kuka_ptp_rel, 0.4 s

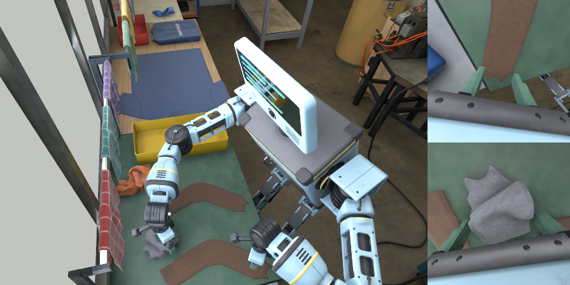R joints 111 11 -86 64 -99 88 -130, 609 -59 23, 0 -1 -100, 6 -100 1, 110. L joints 111 52 -81 133 -93 95 -156, 380 202 84, 1 0 -100, -82 -57 -1, 53. Torso joints 367. Base. Camera 714 411 1086, -38 -55 -75, -83 55 2

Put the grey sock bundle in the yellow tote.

R: PTP_REL {A1 -0.26, A2 -0.04, A3 -0.13, A4 -0.01, A5 -0.16, A6 -0.27, A7 0.06}
